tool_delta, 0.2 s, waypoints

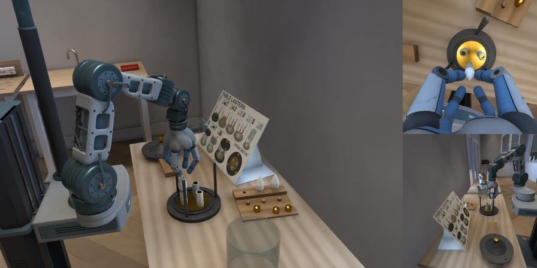R -99 616 1025, 0 100 0, -32 0 -95, 32, tips 0 -26 157, 26 0 158, 0 26 157, -26 0 157. Base. Camera 785, -2 43 90, 100 5 0

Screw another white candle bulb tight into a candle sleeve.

R522488457499499473501t500500500i501500500m500500500r499500501
